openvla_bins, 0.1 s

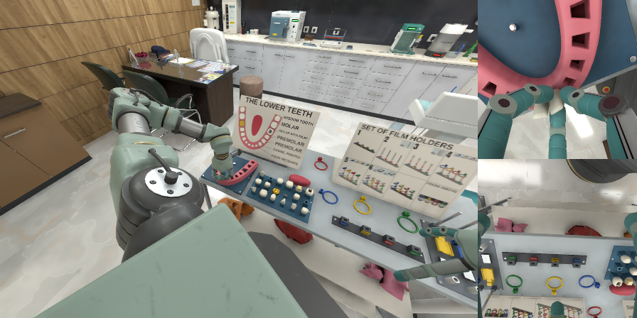R 406 227 322, 0 69 72, -58 -59 57, 142, tips 0 -82 147, 71 41 147, -71 41 147. L -73 82 750, -3 65 76, 90 35 -27, 10, tips 0 12 147, 11 -6 147, -12 -7 146. Base. Head 54 46. Camera 646, 0 -69 -72

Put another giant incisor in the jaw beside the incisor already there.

128 128 128 128 128 128 255 128 128 128 128 128 128 128 128 128 128 128 128 128 128 128 0 128 132 130 132 126 130 125 125 130 128 128 128 128 128
